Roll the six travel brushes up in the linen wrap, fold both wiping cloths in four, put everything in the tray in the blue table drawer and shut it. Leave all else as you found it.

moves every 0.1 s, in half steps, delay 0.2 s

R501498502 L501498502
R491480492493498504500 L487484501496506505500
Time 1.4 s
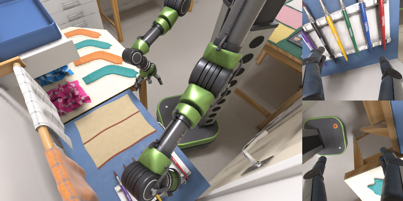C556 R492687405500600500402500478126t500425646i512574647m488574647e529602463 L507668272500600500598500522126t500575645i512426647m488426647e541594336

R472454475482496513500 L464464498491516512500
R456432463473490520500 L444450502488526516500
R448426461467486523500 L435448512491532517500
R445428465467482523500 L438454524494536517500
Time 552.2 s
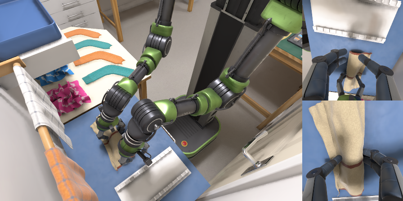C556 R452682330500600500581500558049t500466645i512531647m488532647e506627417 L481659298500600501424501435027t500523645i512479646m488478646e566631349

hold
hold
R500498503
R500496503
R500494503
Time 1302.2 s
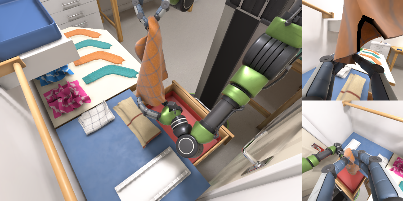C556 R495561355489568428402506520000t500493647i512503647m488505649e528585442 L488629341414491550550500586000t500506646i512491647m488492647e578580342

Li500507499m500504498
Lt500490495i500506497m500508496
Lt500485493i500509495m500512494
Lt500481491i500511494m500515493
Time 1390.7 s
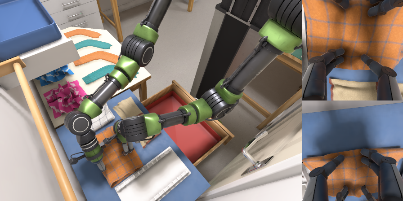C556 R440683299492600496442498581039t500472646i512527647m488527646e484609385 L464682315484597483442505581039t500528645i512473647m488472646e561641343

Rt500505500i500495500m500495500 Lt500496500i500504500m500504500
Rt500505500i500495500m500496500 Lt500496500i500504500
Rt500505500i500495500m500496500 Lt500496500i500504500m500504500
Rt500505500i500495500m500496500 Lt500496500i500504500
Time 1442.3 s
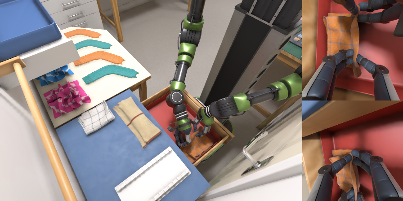C556 R535708326502587450448543573000t500491644i512505647m488507645e548634443 L557708340483592465443521580000t500513645i512495647m488496646e655623363

R492508511510500507500 L494508513507500505500
R491508513510502507500 L491508513508500506500
R491506513510502507500 L491508513508500506500
R491506516510500507500 L491508513508500506500
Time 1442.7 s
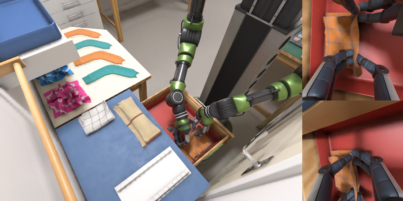C556 R533710328499589454446538575000t500491644i512505647m488507645e548634443 L555709342481593468443516580000t500513645i512495647m488496646e655623363

R492506514510500507500 L491506516508500506500
R490508515510500507500 L491506516508500506500
R491506513510500507500 L491506516508500506500
R491504513510500507500 L492506514508500506500
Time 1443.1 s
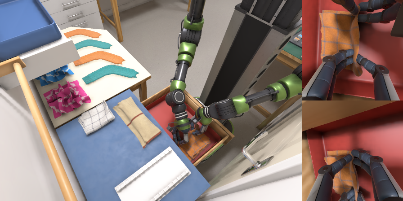C556 R531711331495592460445530578000t500491644i512505647m488507645e548634443 L553711345477594473442509581000t500513645i512495647m488496646e654624363

R495504511 L495504511507500505500
R497504508505500503500 L497502508505500503500
R498502506
hold
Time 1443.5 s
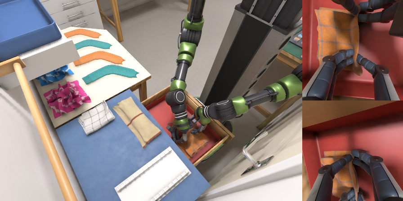C556 R530712333492593465444525579000t500491644i512506647m488507645e548634444 L552712347474594477442504581000t500513645i512495647m488496646e653624364

L499500502
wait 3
Rt500510496i500490495 Lt500484493
R499498502t500505498i500495497m500499500 L500498503t500489495i500508495m500506496
Rt500496500i500505499m500506501 L499496504t500499499i500496498m500494499
R498498503t500490501i500512500m500511502 Lt500506501i500488500m500486501
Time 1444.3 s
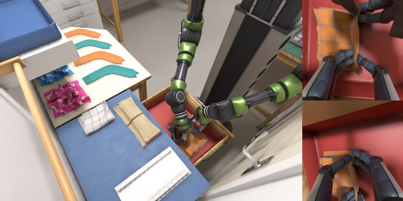C556 R530712333491593465444524579000t500491644i512506647m488507645e548634444 L552712347474594478442503581000t500513645i512495647m488496646e653624364

R498498503t500489502i500513500m500511502 L498496503t500508501i500487500m500486501
R498496503 L498496503i500489501m500489501
Ri500504500 L498496503i500495500m500495500
R500496503t500499500m500501500 Lt500501500m500499500
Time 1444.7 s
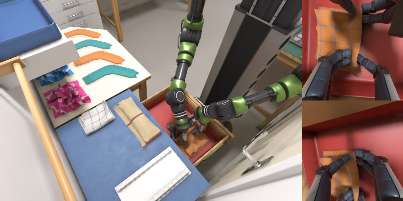C556 R529712333491593465444524579018t500482645i512516646m488517646e548634444 L551711348474594478442503581018t500518645i512484646m488484647e653624363

R500496503 L498498503t500499500
R500496503 L498496503t500499500
R499496502
hold
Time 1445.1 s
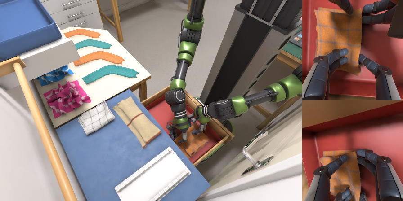C556 R529711334491593465444524579022t500480646i512519646m488518647e548634445 L551711348474594478442503581022t500520645i512481646m488481647e653624363

L502500501
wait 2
R499498504 L499498504
R497498508502500501500 L497498508
R493496510 L495496511502500501500
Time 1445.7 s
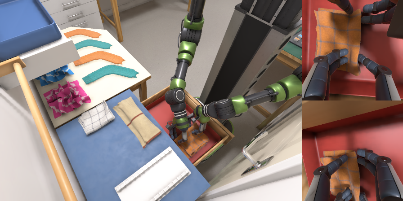C556 R529711334491593465444524579022t500480646i512519646m488518647e548634445 L551711348474594478442503581021t500520645i512481646m488482647e654624362

R491494513503500502500 L491494513503500502500
R490492517503500502500 L490492515505500503500
R490490517505500503500 L488488516
R492486514 L492484514503500502500
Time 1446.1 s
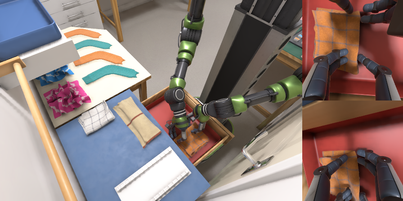C556 R528710336490594466444523580022t500480646i512519646m488518647e549634446 L550710350473594479442502581021t500520645i512481646m488482647e653624361

R495482511503500502500 L494482513
R497478508 L496480509503500502500
R497476508503500502500 L497478508
R498476506 L498476506503500502500
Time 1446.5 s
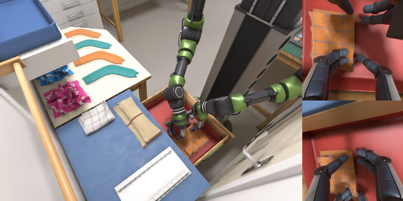C556 R526708338489594468443520580022t500480646i512519646m488518647e549634448 L548708352472594480442500581021t500520645i512481646m488482647e654624359

R498478506504500501500 L499476504
R499478504 L499478504
R498480503 L499480504502500501500
R498482503 L499484504
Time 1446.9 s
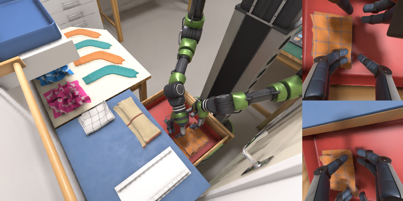C556 R526704339488595470443518580022t500480646i512519646m488518647e550634449 L548703353471594482442498581021t500520645i512481646m488482647e655624359

R499488504 L499488504
R500492503502498501500
hold
hold
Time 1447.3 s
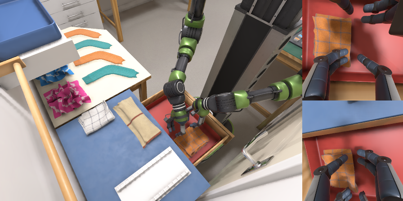C556 R525701340488595471443518580022t500480646i512519646m488518647e550634450 L548701354471594483442497581021t500520645i512481646m488482647e656623359

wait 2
R500500500
hold
R501500498
R501500498
hold
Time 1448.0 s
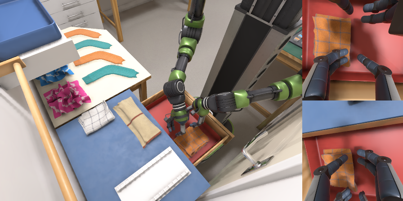C556 R525701340488595471442517580022t500480646i512519646m488518647e550634450 L547700354471594483442497581021t500520645i512481646m488482647e656623359

hold
R498492503t500496500i500504500m500504500 L501498498499500502500t500505500i500496500m500495500
R494484508t500493500i500507500m500507500 L501496496t500510500i500490500m500490500
R490470515501500498500 L505494493i500491500
R488460521 L505492489497500500500
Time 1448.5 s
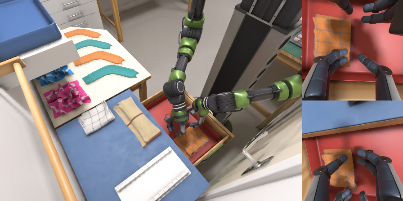C556 R525700340488595471442517580025t500478646i512520646m488520647e550634449 L547700354470594482442497581026t500522645i512479646m488480647e656623359

R483450527 L505490489
R481448531 L505488489494500501500
R478446531501500498500 L504488488494500501500
R476446530 L505490486494500501500
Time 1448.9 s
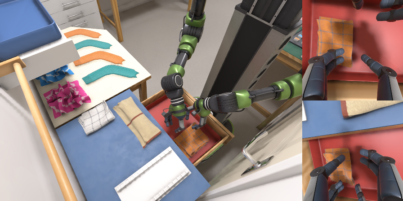C556 R522693344489595472443517580035t500473646i512526647m488525647e551634452 L548699352470594481442498581041t500529645i512472646m488472647e657623360

R475448531503500500500 L504494481
R474450533504500501500 L503496478496500499500
R470454535506500502500 L501498474494500501500
R466456535506500502500 L500500473493500500500
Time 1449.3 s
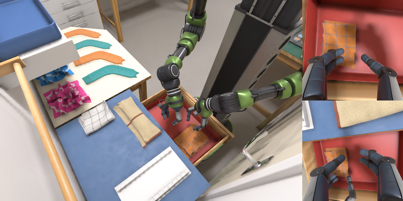C556 R518683349490596472443517580035t500473646i512526647m488525647e554633455 L549697349470593479442500581041t500529645i512472646m488472647e658622362

R465460536507500500500 L501504471494500498500
R463460535507500500500 L499506470494500498500
R462460537508500503500 L499508470494500498500
R460462536508500503500 L499508470493500500500
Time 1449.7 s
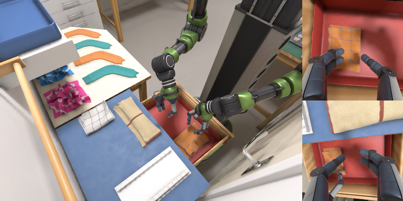C556 R512675356489596476442514581035t500473646i512526647m488525647e555633455 L549698344470592475442503581041t500529645i512472646m488472647e656622366

R459464534508500503500 L500510473
R457466533508500503500 L498514474496500499500
R452468533508500503500 L498518479496500499500
R449472530508500503500 L496522482496500499500
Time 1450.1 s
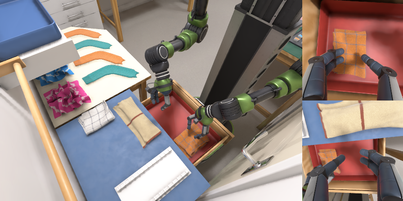C556 R504668362488597480442510581035t500473646i512526647m488525647e555633453 L549700339470591472442506581041t500529645i512472646m488472647e653623370

R447474526507500505500 L496524485496500499500
R447476526507500505500 L496526488496500499500
R450476526507500505500 L495526489496500499500
R454478524507500505500 L497526490
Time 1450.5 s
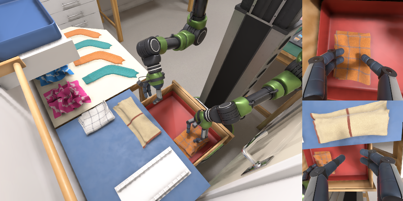C556 R495663367486598484442505581035t500473646i512526647m488525647e553634449 L548704335471591470442508581041t500529645i512472646m488472647e650625370

R462482519507500505500 L496520492497500500500
R474488513 L499514494
R484494508 L500506497
R495496504
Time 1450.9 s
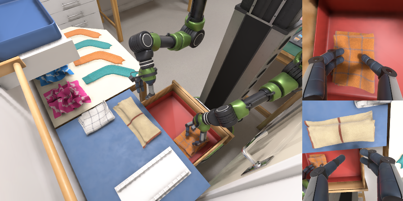C556 R486660371483598487442500581035t500473646i512526647m488525647e548634444 L547708333471590468442510581041t500529645i512472646m488472647e647626370

hold
hold
hold
hold
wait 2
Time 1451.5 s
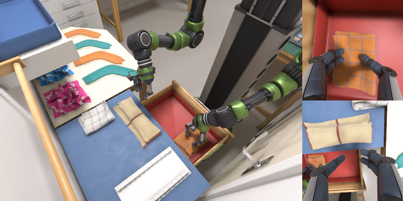C556 R485659372483598488442500581035t500473646i512526647m488525647e548634444 L547709333471590468442510581041t500529645i512472646m488472647e647626370

hold
R503498502 L502502501
hold
L500506500
L500506500
L500508500
L502510501
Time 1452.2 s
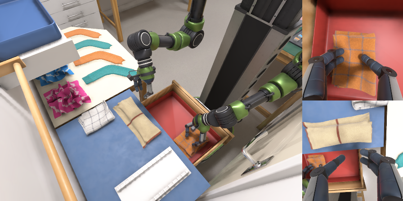C556 R486659372483598488442500581035t500473646i512526647m488525647e548634444 L547709333471590468442510581041t500529645i512472646m488472647e647626370

L502510501
L502510501
L500508500
L500508500
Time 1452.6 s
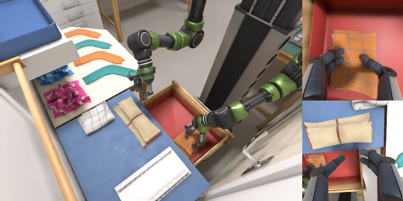C556 R486659372483598488442500581035t500473646i512526647m488525647e548634444 L547711333471590468442510581041t500529645i512472646m488472647e646626370

L502508501
hold
hold
hold
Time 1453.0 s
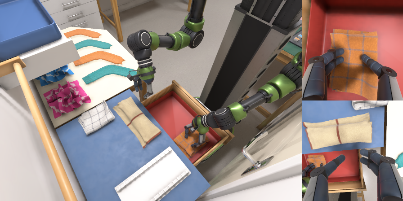C556 R486659372483598488442500581035t500473646i512526647m488525647e548634444 L547713333471590468442510581041t500529645i512472646m488472647e646627369

L498502499
L497500498
L492500494
L487500491
R500500500 L484500488
L484500488
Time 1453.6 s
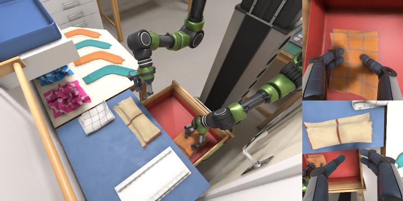C556 R486659372483598488442500581035t500473646i512526647m488525647e548634444 L547713332471590468442510581041t500529645i512472646m488472646e645627369

L484500488t500501501
L484500488
L484500488
L484502488
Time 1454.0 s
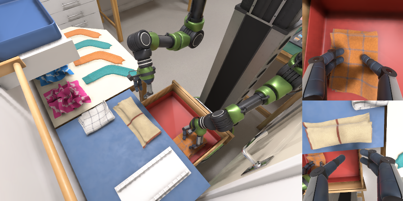C556 R485659372483598488442500581035t500473646i512526647m488525647e548634444 L544713330471590468442510581041t500530645i512472646m488472646e642628368

L485502487
L485502487m500500501
L483502486
L482502487
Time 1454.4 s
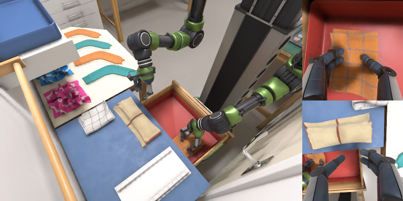C556 R486659372483598488442500581035t500473646i512526647m488525647e548634444 L541713328471590468443510581041t500530646i512472646m488472646e639629367

L484502488
L484502488
L484502488
L485502490t500500499
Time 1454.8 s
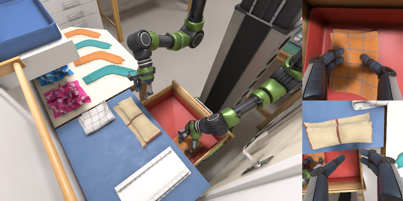C556 R486659372483598488442500581035t500473646i512526647m488525647e548634444 L537713326471590468442510581041t500530646i512472646m488472647e636630366

L490502490
L493502493
hold
Lm500499499
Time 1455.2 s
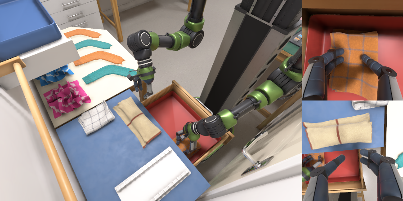C556 R485659372483598488442500581035t500473646i512526647m488525647e548634444 L535713324471590468442510581041t500530645i512472646m488472647e633631365

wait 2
L500500500
Li500501500
L502494501t500496500i500503500m500502500
L503488502t500493499i500506499m500505500
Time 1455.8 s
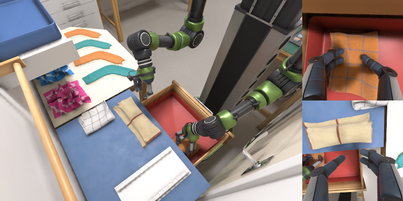C556 R485659372483598488442500581035t500473646i512526647m488525647e548634444 L534713323471590468443510581041t500530645i512472646m488471646e632631365

L503480502
L505472503m500504500
L504464505t500505501i500495501m500497501
L506462509
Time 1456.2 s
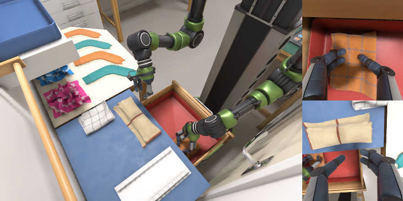C556 R485659372483598488442500581035t500473646i512526647m488525647e548634444 L534711323471590468442510581031t500524644i512477646m488475646e633631365

L505460511i500495501
L507462515
L505462513
L507462515
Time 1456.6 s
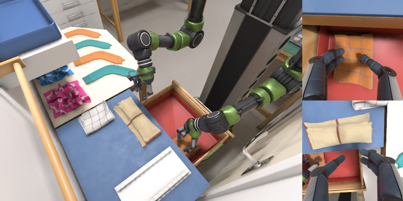C556 R485659372483598488442500581035t500473646i512526647m488525647e548634444 L535703325471590468442510581040t500529645i512472647m488472647e637630366

L507464515
L507468515
L505474511
L503480507
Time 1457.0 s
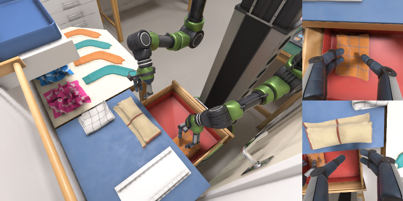C556 R485659372483598488442500581035t500473646i512526647m488525647e548634444 L536697328471590468442510581040t500529645i512472647m488472647e640629367

L502490504
hold
hold
L500488503
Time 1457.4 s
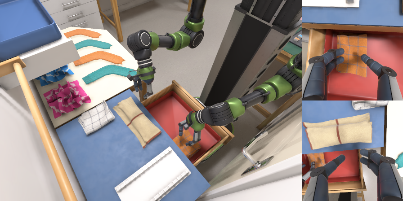C556 R485659372483598488442500581035t500473646i512526647m488525647e548634444 L536694328471590468442510581040t500529645i512472647m488472647e641629367

L499476504501500498500
L498456506504500498500
L497442505506498499500
L495430507508498499500
L490426507508500499500
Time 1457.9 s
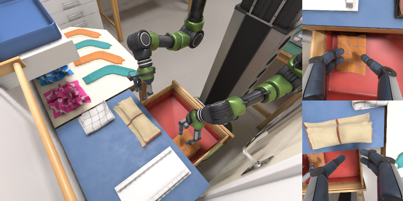C556 R485659372483598488442500581035t500473646i512526647m488525647e548634444 L536691329471591469443510581040t500529645i512472647m488472647e641629367

L475430511507500497500
L459438513507500497500
L444450514505500496500
L435462515505500496500
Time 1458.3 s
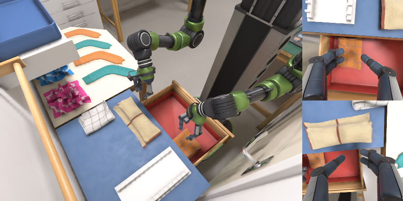C556 R485659372483598488442500581035t500473646i512526647m488525647e548634444 L534678330472592473442506581040t500529645i512472647m488472647e639630366

L430470516503500495500
L427472517
L427474517502500497500
L428476515502500497500
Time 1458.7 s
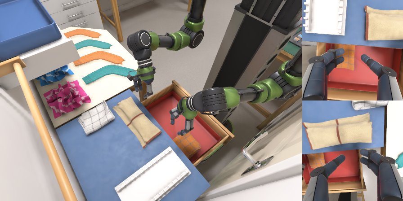C556 R485659372483598488442500581035t500473646i512526647m488525647e548634444 L523670333475594476442506581040t500529645i512472647m488472647e628633359

L426480514505500496500
L423482512
L423490509502500497500
L424494507502500497500
